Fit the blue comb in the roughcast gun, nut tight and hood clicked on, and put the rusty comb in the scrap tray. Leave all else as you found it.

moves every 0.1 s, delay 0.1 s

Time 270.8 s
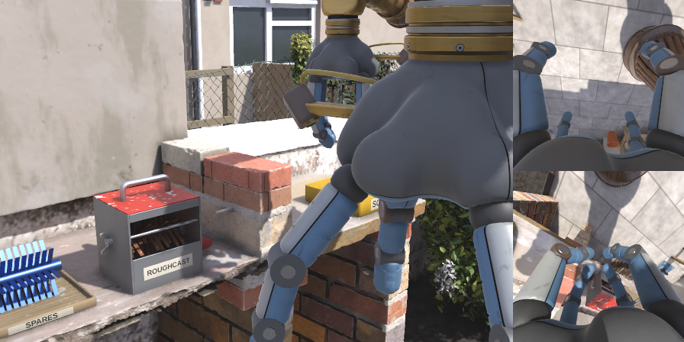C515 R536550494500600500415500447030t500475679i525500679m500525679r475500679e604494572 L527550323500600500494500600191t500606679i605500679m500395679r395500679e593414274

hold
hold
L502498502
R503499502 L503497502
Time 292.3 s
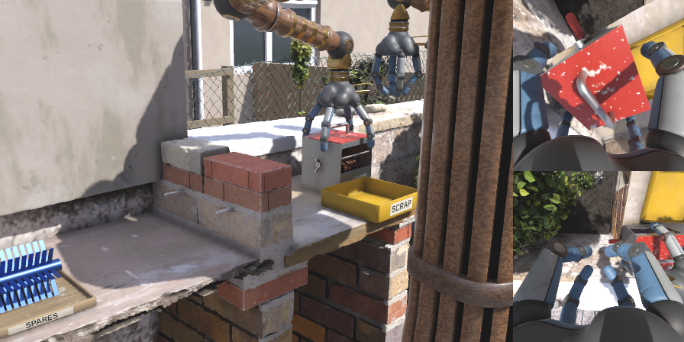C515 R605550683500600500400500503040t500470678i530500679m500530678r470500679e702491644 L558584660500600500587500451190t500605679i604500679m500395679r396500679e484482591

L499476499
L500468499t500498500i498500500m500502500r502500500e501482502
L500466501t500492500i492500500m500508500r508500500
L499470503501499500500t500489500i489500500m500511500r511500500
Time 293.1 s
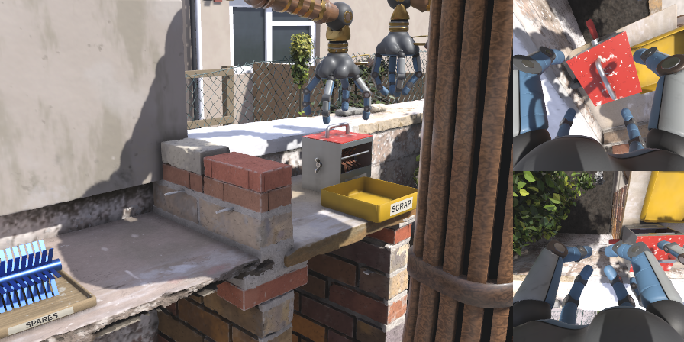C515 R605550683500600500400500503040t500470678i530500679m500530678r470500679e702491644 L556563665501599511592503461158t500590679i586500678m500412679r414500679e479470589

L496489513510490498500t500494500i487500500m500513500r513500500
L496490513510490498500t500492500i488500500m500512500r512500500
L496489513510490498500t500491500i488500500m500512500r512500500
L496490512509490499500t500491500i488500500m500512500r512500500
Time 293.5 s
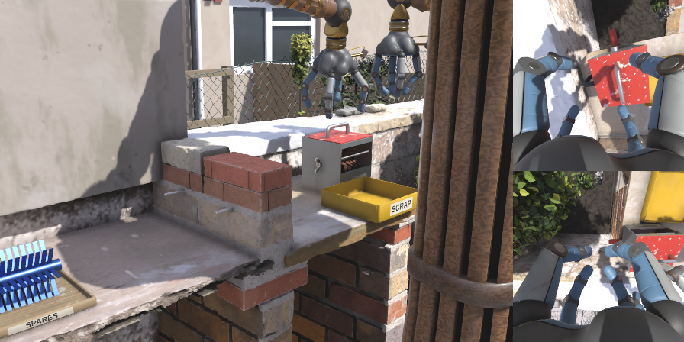C515 R605550683500600500400500503040t500470678i530500679m500530678r470500679e702491644 L555558672501597526597505477133t500581679i571500679m500428679r429500679e476467587

L496489513510490499500t500491500i488500500m500512500r512500500
L497489512510491499500t500491500i488500500m500512500r512500500
L497491509508493499500t500489500i488500500m500512500r512500500e499497499
L497494507506495499500t500488500i488500500m500512500r512500500e500499500
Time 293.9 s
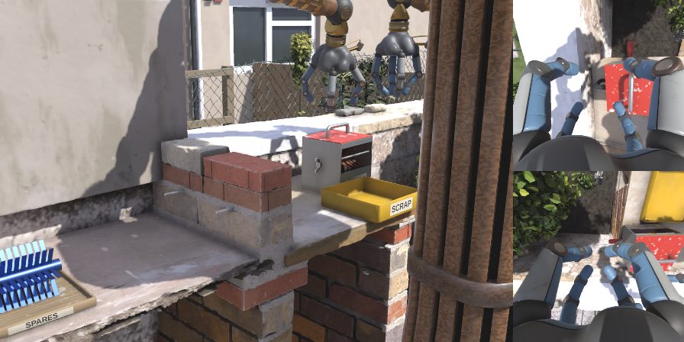C515 R605550683500600500400500503040t500470678i530500679m500530678r470500679e702491644 L553555678498593537599506490110t500570679i559500679m500440679r442500679e476466587

L498497503503497499500t500488500i488500500m500512500r512500500e500501500
Lt500488500i488500500m500512500r512500500
Lt500488500i488500500m500512500r512500500
Lt500488500i488500500m500512500r512500500
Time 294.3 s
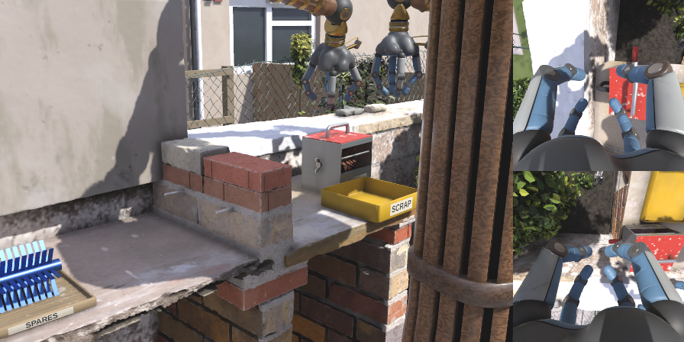C515 R605550683500600500400500503040t500470678i530500679m500530678r470500679e702491644 L553554680498591540600505495076t500553679i542500679m500457679r458500679e475465586

Lt500488500i488500500m500512500r512500500
Lt500488500i488500500m500512500r512500500
L499499498t500488500i489500500m500513500r511500500
L498499498t500488500i494500500m500506500r506500500
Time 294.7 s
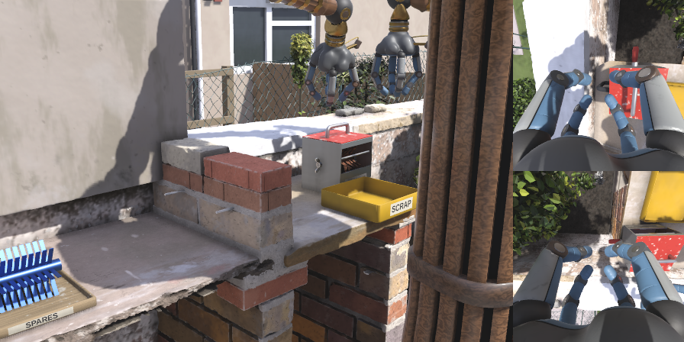C515 R605550683500600500400500503040t500470678i530500679m500530678r470500679e702491644 L553554679498591540600505494050t500539679i530500679m500469679r470500679e475465586

L498499498t500488500i495500500m500505500r504500500
Lt500497498i493500497m500507497r507500497
Lt500487493i477500488m500523488r522500488
Lt500496500i501500500m500501500r500499500
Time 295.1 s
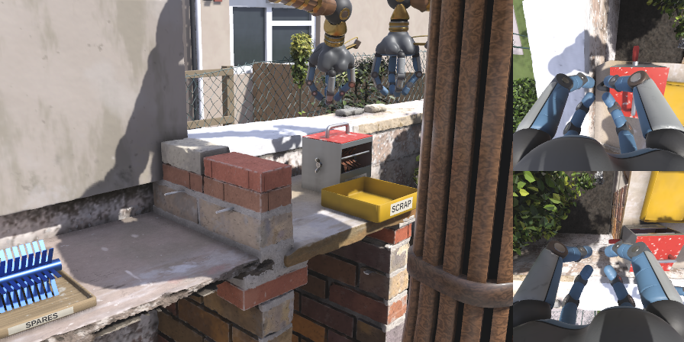C515 R605550683500600500400500503040t500470678i530500679m500530678r470500679e702491644 L552554679498591540600505494030t500528678i521500678m500478678r479500678e475465586

Lt500491497i490500495m500510495r510500495
L500498499t500484491i480500486m500521486r521500486
L502497499t500504502i506500503m500493503r493500503
L503496500501500500500t500508506i514499507m500486507r486499507
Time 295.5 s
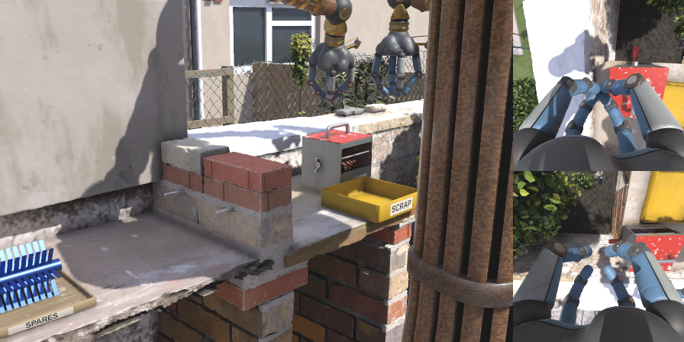C515 R605550683500600500400500503040t500470678i530500679m500530678r470500679e702491644 L552553679498591540600505494005t500515672i509502671m500490672r491502671e475465586

L504494502501499500500e504507503
L505492503501499499500e504508503
L507491503501499499500m500498501e506506504
L508489504501498499500e506509504
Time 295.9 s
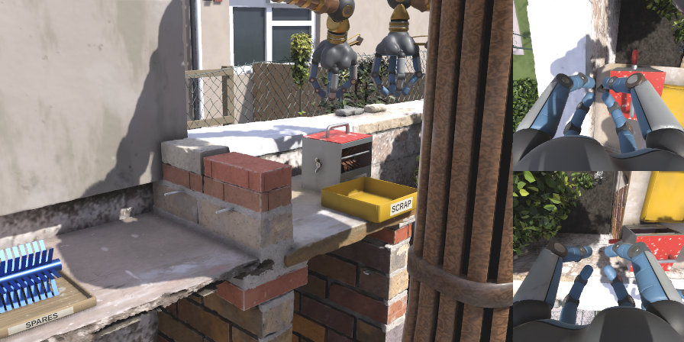C515 R605550683500600500400500503040t500470678i530500679m500530678r470500679e702491644 L555551681498591541600504496027t500524679i523500678m500476679r477500678e476466587

L509487504501498499500e506509504
L509486505502498499500e508508505
L510485506502497499500e510510506
L510485505501497498500e510512506
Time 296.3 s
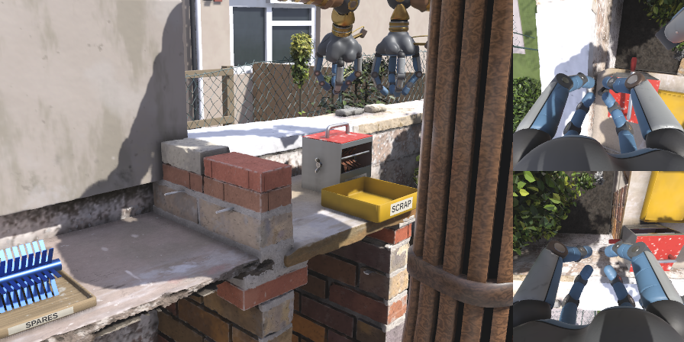C515 R605550683500600500400500503040t500470678i530500679m500530678r470500679e702491644 L559545684498590543600503499028t500524679i523500678m500476679r477500679e478469588

L510482506501497498500e509512506
L509482506502496498500e510514505
L509482506502495497500e510513505
L508482505501495497500e512513506
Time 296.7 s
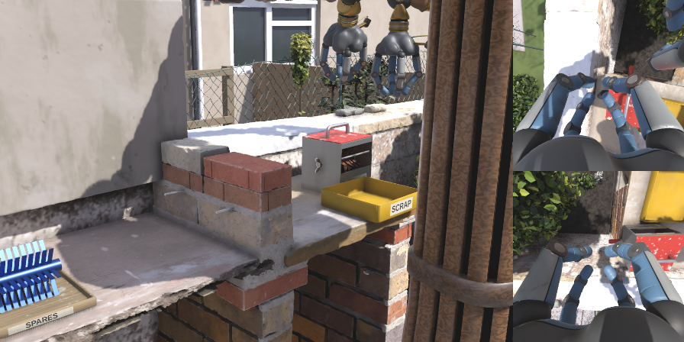C515 R605550683500600500400500503040t500470678i530500679m500530678r470500679e702491644 L564537688499590544600498506028t500524679i523500678m500476679r477500679e483475591

L507480505500495497500e513514506
L506481504500494497500e514517506
L504482504500493497500e515517506
L503484503499493497500e516516506
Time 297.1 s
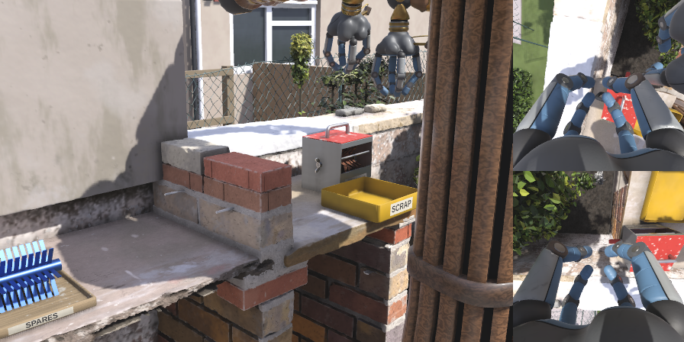C515 R605550683500600500400500503040t500470678i530500679m500530678r470500679e702491644 L567529690499590543599494515028t500524679i523500678m500476679r477500679e488481593

L500484503498492496500e516518505
L498486501497492496500e517518505
L496488499497491496500e516518504
L495490498496491496500e517517504
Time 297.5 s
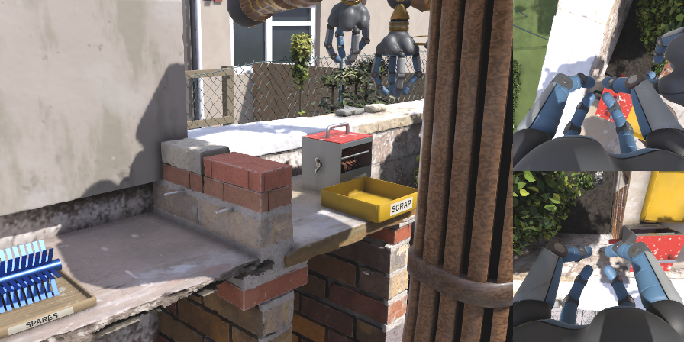C515 R605550683500600500400500503040t500470678i530500679m500530678r470500679e702491644 L566523692500592539595488528028t500524679i523500678m500476679r477500679e494489595

L495493497495491495500e519519504
L496495496494492495500e519518503
L498498495494494495500e519519502
L501498494495496494500e520521501
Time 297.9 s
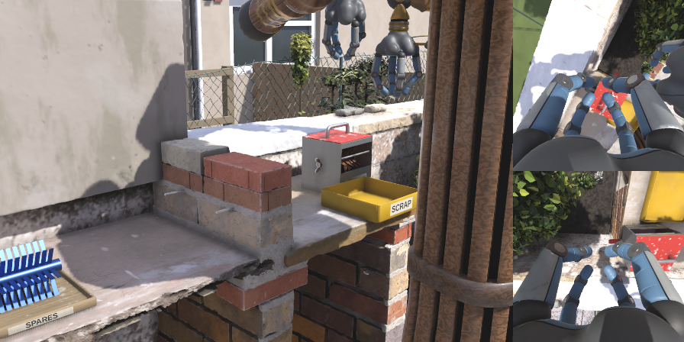C515 R605550683500600500400500503040t500470678i530500679m500530678r470500679e702491644 L564521691503595532591484539028t500524679i523500678m500476679r477500679e499496596

L505499494496499493500e521521501
L510498495497502493500e522520500
L514498496499504492500e522521499
L517497497501507491500e523522498
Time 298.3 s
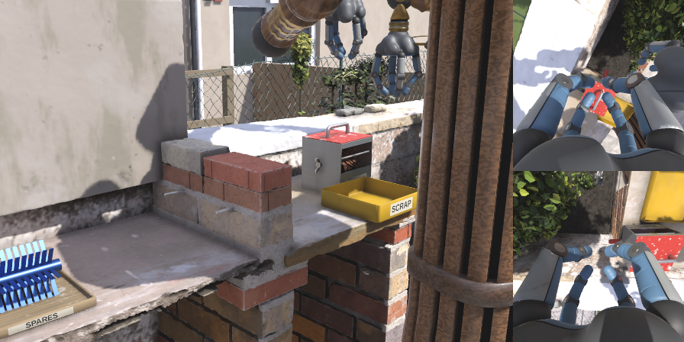C515 R605550683500600500400500503040t500470678i530500679m500530678r470500679e702491644 L569520689516595526588474539028t500524679i523500678m500476679r477500679e510508595

L518496498503509490500e523522497
L518496499505509490500e523523495
L516497500506509490500e522524493
L513499500507509490500e522524492
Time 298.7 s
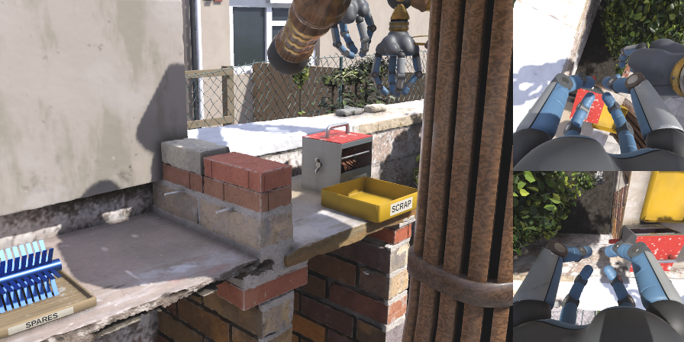C515 R605550683500600500400500503040t500470678i530500679m500530678r470500679e702491644 L578519689535590528588458524028t500524679i523500678m500476679r477500679e519519593

L509502500507508490500e521524491
L505506500506506491500e521524490
L501509500506505491500e520524488
L497513500507505492500e519524487
